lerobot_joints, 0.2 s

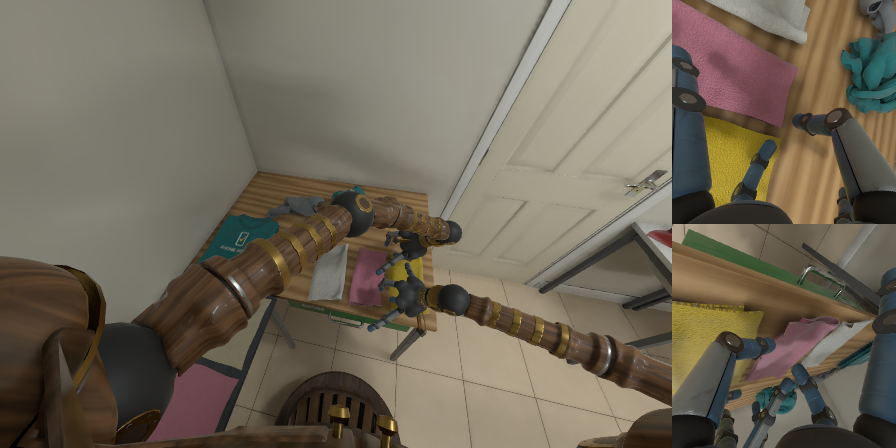R joints 72 66 -130 127 35 -41 8, 500 -118 851, 33 50 -80, 30 75 59, 41, tips 0 -30 179, 146 0 158, 0 30 179, -144 0 160. L joints -22 78 -122 46 79 -84 -39, 711 -128 851, 24 52 -82, 35 75 57, 40, tips 0 30 179, 143 0 160, 0 -30 179, -146 0 157. Torso joints 431. Base. Head 11 49. Camera 113 9 1673, 64 12 -76, 18 -98 0
{"right_j1.pos": 72.3, "right_j2.pos": 66.2, "right_j3.pos": -129.9, "right_j4.pos": 126.6, "right_j5.pos": 35.3, "right_j6.pos": -41.4, "right_j7.pos": 8.1, "right_grip.pos": 21, "right_thumb_x.pos": 0.0, "right_thumb_y.pos": -30.2, "right_thumb_z.pos": 178.8, "right_index_x.pos": 145.7, "right_index_y.pos": 0.0, "right_index_z.pos": 157.6, "right_middle_x.pos": 0.0, "right_middle_y.pos": 30.0, "right_middle_z.pos": 178.8, "right_ring_x.pos": -143.5, "right_ring_y.pos": 0.0, "right_ring_z.pos": 159.8, "left_j1.pos": -21.9, "left_j2.pos": 77.8, "left_j3.pos": -121.8, "left_j4.pos": 46.5, "left_j5.pos": 78.8, "left_j6.pos": -84.4, "left_j7.pos": -38.7, "left_grip.pos": 21, "left_thumb_x.pos": 0.0, "left_thumb_y.pos": 30.1, "left_thumb_z.pos": 179.1, "left_index_x.pos": 143.2, "left_index_y.pos": -0.1, "left_index_z.pos": 160.1, "left_middle_x.pos": 0.1, "left_middle_y.pos": -29.7, "left_middle_z.pos": 178.9, "left_ring_x.pos": -145.5, "left_ring_y.pos": -0.1, "left_ring_z.pos": 157.5, "t1.pos": 431.2, "forward.pos": 0.0, "left.pos": 0.0, "turn_left.pos": 0.0, "pan.pos": 10.6, "tilt.pos": 49.0}

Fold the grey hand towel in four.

{"right_j1.pos": 69.1, "right_j2.pos": 69.9, "right_j3.pos": -127.4, "right_j4.pos": 128.0, "right_j5.pos": 40.1, "right_j6.pos": -46.5, "right_j7.pos": 9.6, "right_grip.pos": 21, "right_thumb_x.pos": 0.0, "right_thumb_y.pos": -30.4, "right_thumb_z.pos": 178.8, "right_index_x.pos": 145.8, "right_index_y.pos": 0.0, "right_index_z.pos": 157.5, "right_middle_x.pos": 0.2, "right_middle_y.pos": 30.1, "right_middle_z.pos": 179.2, "right_ring_x.pos": -146.5, "right_ring_y.pos": 0.0, "right_ring_z.pos": 156.9, "left_j1.pos": -18.6, "left_j2.pos": 80.1, "left_j3.pos": -121.0, "left_j4.pos": 50.9, "left_j5.pos": 81.3, "left_j6.pos": -81.8, "left_j7.pos": -38.0, "left_grip.pos": 21, "left_thumb_x.pos": 0.0, "left_thumb_y.pos": 30.5, "left_thumb_z.pos": 179.4, "left_index_x.pos": 147.5, "left_index_y.pos": -0.1, "left_index_z.pos": 155.8, "left_middle_x.pos": 0.0, "left_middle_y.pos": -30.2, "left_middle_z.pos": 178.8, "left_ring_x.pos": -145.6, "left_ring_y.pos": 0.0, "left_ring_z.pos": 157.4, "t1.pos": 432.2, "forward.pos": 0.1, "left.pos": 0.0, "turn_left.pos": 0.0, "pan.pos": 10.6, "tilt.pos": 49.0}
